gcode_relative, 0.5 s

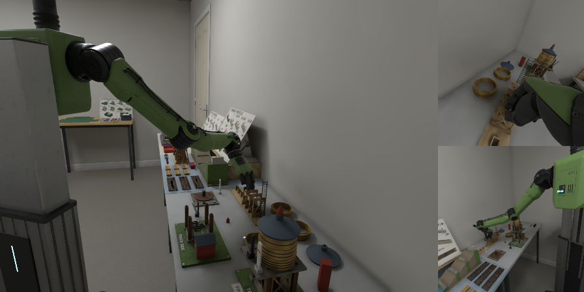R 358 -619 87, 6 -22 -97, -87 -49 5, 0, tips 15 40 124, 24 55 125, 6 55 125, -10 38 59. Base. Camera -612 -696 524, 94 21 -26, 23 -97 3

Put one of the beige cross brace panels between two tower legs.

G91 G1 X0.1 Y-0.1 Z35.3
